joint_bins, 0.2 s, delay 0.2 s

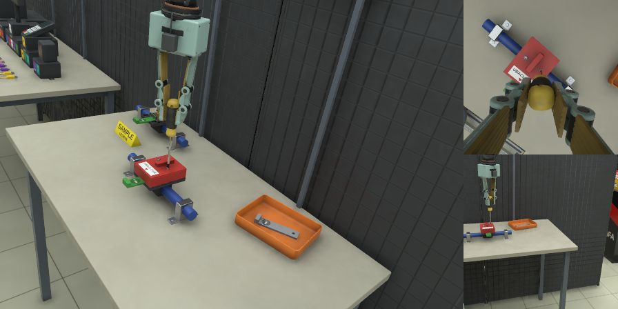R joints 13 44 72 0 63 -54, 931 -215 269, 0 0 -100, 65 -76 0, 32. Torso joints 157. Base. Camera 526 -1027 651, 54 70 -47, 83 -53 16

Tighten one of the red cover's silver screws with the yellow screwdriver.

128 128 128 128 128 192 33 128 128 128 128
